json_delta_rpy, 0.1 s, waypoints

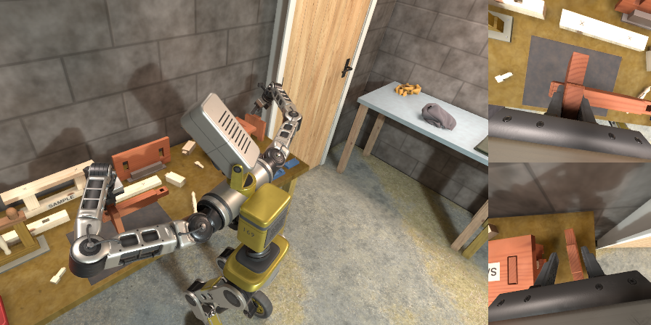R 441 -702 178, 50 -1 -87, -4 -100 -1, 44. L 421 284 204, 24 -10 -97, -25 -97 4, 22. Base. Camera -378 658 1084, 41 -65 -63, -80 -59 8

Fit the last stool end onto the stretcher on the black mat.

{"right": {"position": {"x": 0.0, "y": -4.0, "z": 0.0}, "rotation": {"roll": -0.3, "pitch": -0.2, "yaw": -0.3}}, "left": {"position": {"x": -0.6, "y": 0.2, "z": 1.0}, "rotation": {"roll": -0.1, "pitch": 0.1, "yaw": -0.1}, "grip": 0.00}, "base": {"forward": -0.2, "left": 0.0, "turn_left": 0.0}}
